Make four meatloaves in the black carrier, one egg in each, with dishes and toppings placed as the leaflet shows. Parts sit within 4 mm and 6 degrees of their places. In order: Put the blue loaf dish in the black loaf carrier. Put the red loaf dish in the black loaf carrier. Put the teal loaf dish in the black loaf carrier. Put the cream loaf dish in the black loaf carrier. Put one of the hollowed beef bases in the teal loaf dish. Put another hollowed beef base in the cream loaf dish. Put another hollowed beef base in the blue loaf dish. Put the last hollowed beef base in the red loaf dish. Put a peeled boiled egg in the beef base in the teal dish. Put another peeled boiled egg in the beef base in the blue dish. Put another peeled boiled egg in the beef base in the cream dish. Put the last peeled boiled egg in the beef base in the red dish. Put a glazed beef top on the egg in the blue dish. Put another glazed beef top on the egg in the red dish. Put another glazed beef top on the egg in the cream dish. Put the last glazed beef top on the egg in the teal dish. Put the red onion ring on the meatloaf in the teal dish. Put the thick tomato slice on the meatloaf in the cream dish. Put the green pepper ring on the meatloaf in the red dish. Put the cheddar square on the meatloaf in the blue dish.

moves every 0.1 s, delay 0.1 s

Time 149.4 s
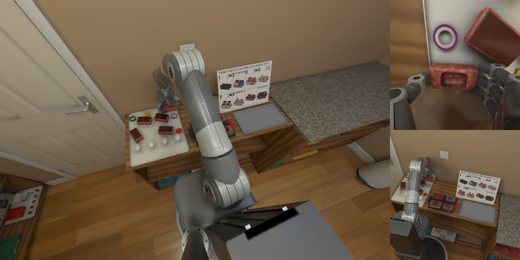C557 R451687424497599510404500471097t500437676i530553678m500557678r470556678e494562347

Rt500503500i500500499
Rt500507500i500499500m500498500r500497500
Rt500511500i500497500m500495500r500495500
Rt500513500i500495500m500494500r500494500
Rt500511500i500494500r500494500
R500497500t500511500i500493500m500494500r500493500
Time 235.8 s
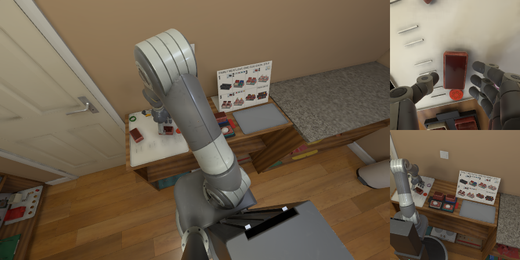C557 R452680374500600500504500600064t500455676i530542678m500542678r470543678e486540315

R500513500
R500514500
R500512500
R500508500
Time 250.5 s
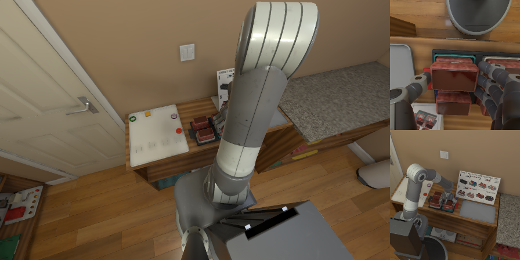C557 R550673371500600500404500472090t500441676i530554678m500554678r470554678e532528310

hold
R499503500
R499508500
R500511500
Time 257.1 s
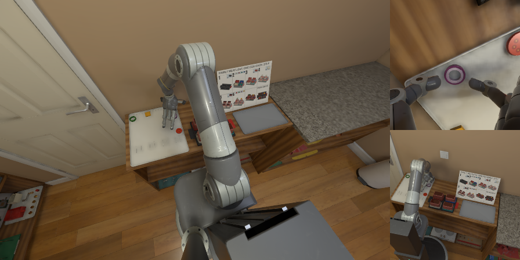C557 R461691408500600500478500402051t500462661i530625657m500536663r470619662e500557344

R501510500r500506495
R500510500r500503497
R500508500r500503497
R500505501r500503497
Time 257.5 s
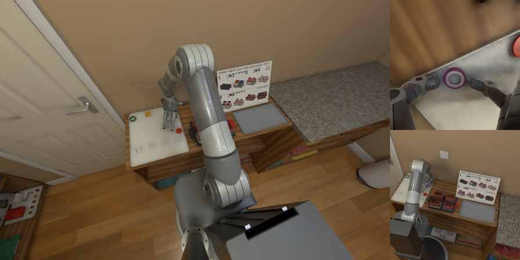C557 R461694408500600500478500402052t500461661i530625657m500536663r470622660e500559346

hold
hold
Rt500505498m500494498
hold
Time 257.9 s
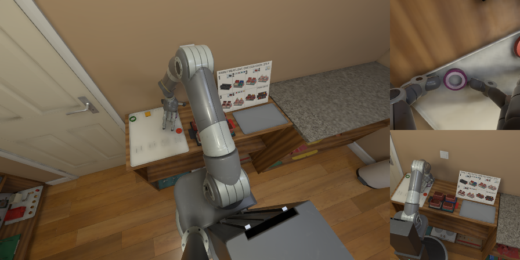C557 R461695408500600500478500402052t500462660i530625657m500537662r470624657e500559347

R500502499
Rm500497499
Rt500497501
Rt500498501i500499501m500496498r500499501
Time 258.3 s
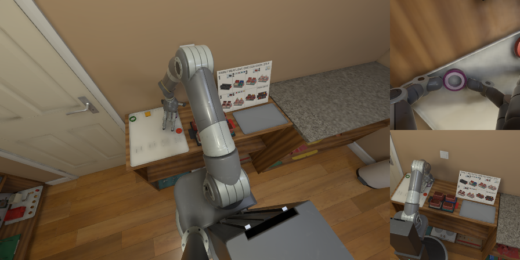C557 R461696408500600500478500402042t500466658i530625657m500531661r470624657e500559347

Rt500500501i500495504m500494498r500493506
Ri500492507
R500498500t500503498i500492507r500492506
R500495500i500492506r500492506
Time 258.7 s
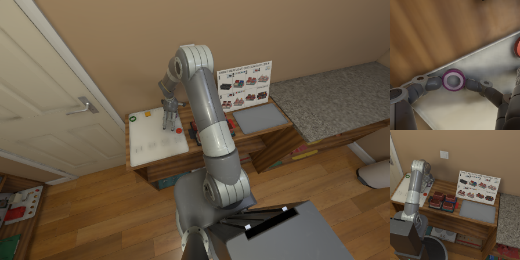C557 R461696408500600500478500402041t500464659i530620662m500528659r470619662e500559347

R501488500i500493505r500492506
R502481500500502500500i500495504r500492505
R505477498500506500500i500494504r500492505
R509478497500510500500r500492505
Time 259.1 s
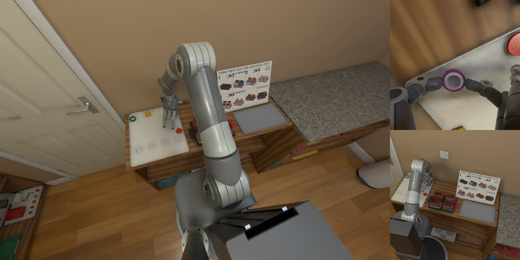C557 R462689408500600500476500403040t500465658i530612667m500528659r470609668e501556344

R512480496499513500500i500498501r500492505
R514482494499516500500i500498501
R515484494500518500500i500497501
R515487494500517500500
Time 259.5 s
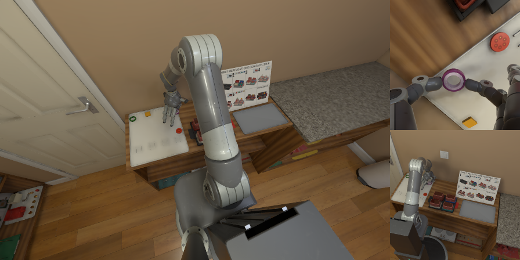C557 R468681406500600500455500411040t500465658i530607670m500528659r470601673e503550339

R515490494499517500500i500496502e500490488
R515491494499518500500i500495502e500491488
R514491494500518499500
R516492494500517499500
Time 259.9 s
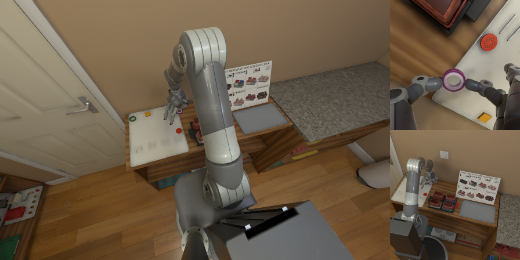C557 R474676403499600500432500427040t500465658i530602673m500528659r470601674e505544333

R515494494499517500500
R516494494499518500500
R515494493500518500500
R515494494500517500500
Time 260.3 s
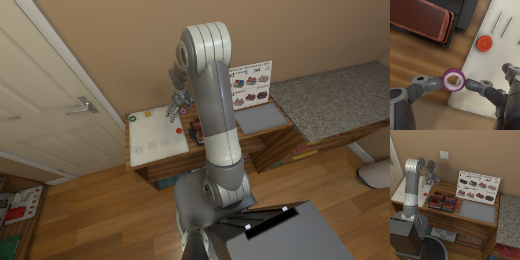C557 R481673400500600500414500448040t500465658i530600673m500528659r470601674e506541329

R515495494500517499500
R516496495500517499500
R515496493499517500500
R515496494499518500500
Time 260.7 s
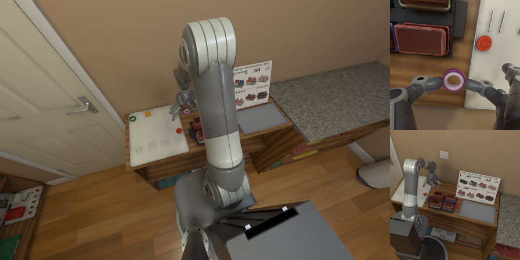C557 R488671397500600500404500473040t500465658i530600673m500528659r470601674e507538325

R515497494500518500500
R514497494500517500500
R515496493500517500500
R516497494500518499500
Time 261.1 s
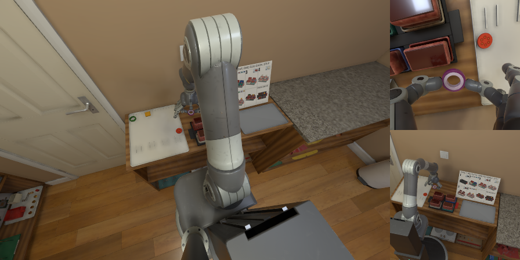C557 R494669394500600500400500501040t500465658i530600673m500528659r470601674e509535322

R515498494500518500500
R515498494500517500500
R516497494499517500500
R515498494499517500500
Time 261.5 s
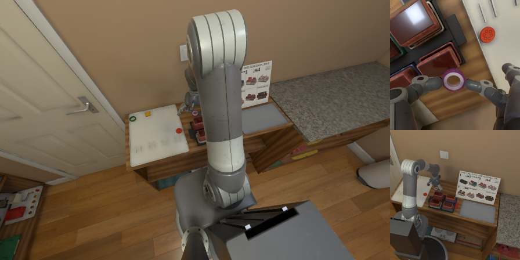C557 R501668392500600500404500528040t500465658i530600673m500528659r470601674e510533319

R514498494500518500500
R515498493500518499500
R516498494500517499500
R515499494500517500500
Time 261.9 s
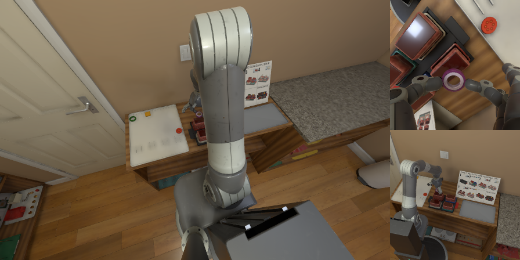C557 R508667389500600500416500554040t500465658i530600673m500528659r470601674e511532316

R515499494500517500500
R515499494500517500500
R515500494500518500500
R515500494500518500500
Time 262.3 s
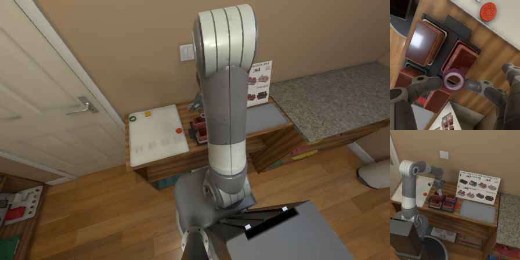C557 R515667386500600500433500574040t500465658i530600673m500528659r470601674e513530314

R515499494500517500500
R515499493500517500500
R515500494500518499500e498499497
R515500494499518499500e497499498
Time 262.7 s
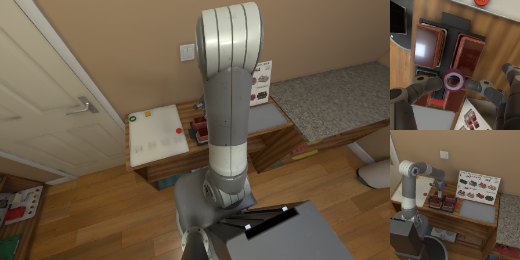C557 R522667383500600500456500590040t500465658i530600673m500528659r470601674e514529312

R514501494499517500500e500499499
R516501494500517500500e502499498
R516501494500518500500e502499498
R515501494500518500500e501499498
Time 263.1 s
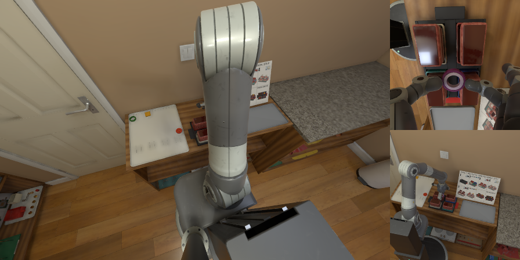C557 R528667381500600500483500599040t500465658i530600673m500528659r470601674e514529311

R515501494500517500500e501499499
R515501493500517500500
R515501494500518500500
R515502494500517499500
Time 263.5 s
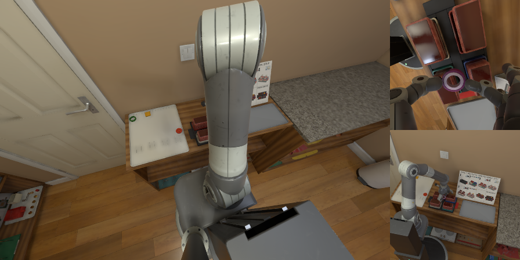C557 R534667378500600500507500600040t500465658i530600673m500528659r470601674e514529311

R515503494500517499500
R515503494500518500500
R515503494500517500500
R515504494500517500500
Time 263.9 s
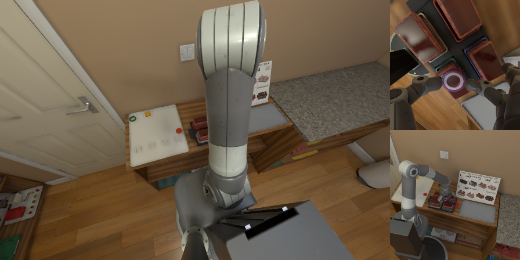C557 R542669375500600500538500593040t500465658i530600673m500528659r470601674e515529311

R514505494500517500500
R513506494500515500500
R512506495500513500500
R510506496500511500500
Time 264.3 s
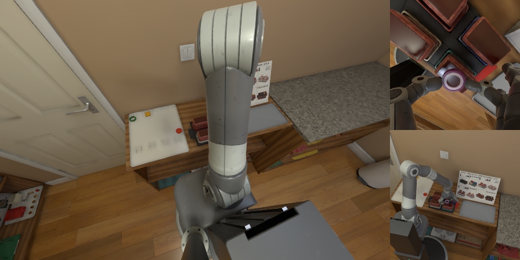C557 R548671372500600500559500580040t500465658i530600673m500528659r470601674e515530313

R506504498500507500500
R503502499500503499500
hold
hold
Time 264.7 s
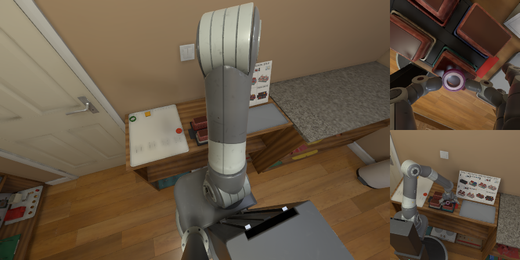C557 R550673371500600500567500575040t500465658i530600673m500528659r470601674e515531315

hold
R501503499500502500500
R502506499500503500500
R502505499500502500500
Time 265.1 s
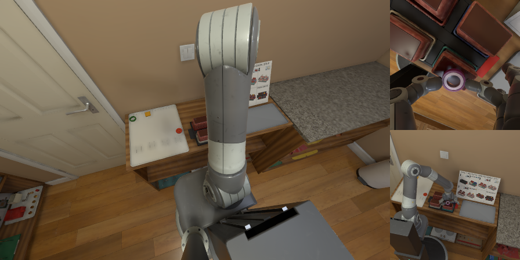C557 R551674371500600500568500573040t500465658i530600673m500528659r470601674e515531315

hold
R500500500
hold
hold
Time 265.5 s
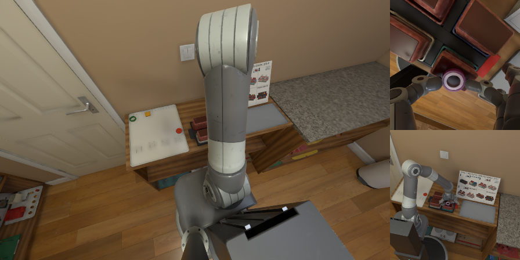C557 R551675371500600500569500573040t500465658i530600673m500528659r470601674e515531316

hold
R500503500
R501506501
R501507501
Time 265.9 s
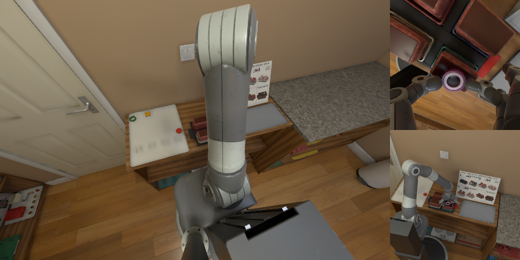C557 R551675371500600500569500573040t500465658i530600673m500528659r470601674e515532317

R500506501
hold
R500501500
hold
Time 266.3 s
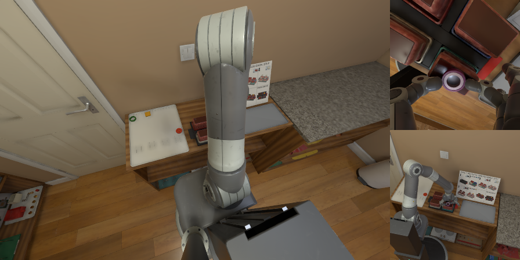C557 R551678372500600500569500573040t500465658i530600673m500528659r470601674e515533319

hold
Rt500502499
R500499500t500501500m500499500
Rt500499501m500501500
R500499500t500498504m500502500
Rt500497505m500503500
